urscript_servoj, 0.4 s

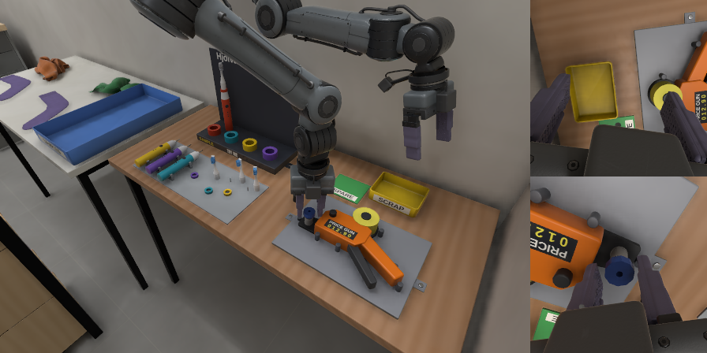R joints 61 -12 -130 37 -47 6 -152, 465 4 63, 0 0 -100, -82 -57 0, 38. L joints 28 -4 -4 66 -4 -77 -10, 649 172 229, 30 -7 -95, -32 -95 -3, 94. Torso joints 672. Base. Camera 707 -459 606, -48 59 -64, 80 60 -4
servoj([1.0635, -0.2085, -2.2762, 0.6529, -0.8233, 0.1001, -2.6603]) # right
rq_move(153) # right
servoj([0.4877, -0.0641, -0.0625, 1.1581, -0.0709, -1.3403, -0.1796]) # left
rq_move(0) # left
set_torso([0.672])
set_base([0.000, 0.000, 0.0000])

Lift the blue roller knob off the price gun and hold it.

servoj([1.0216, -0.1897, -2.1312, 0.6109, -0.8842, 0.0076, -2.3574]) # right
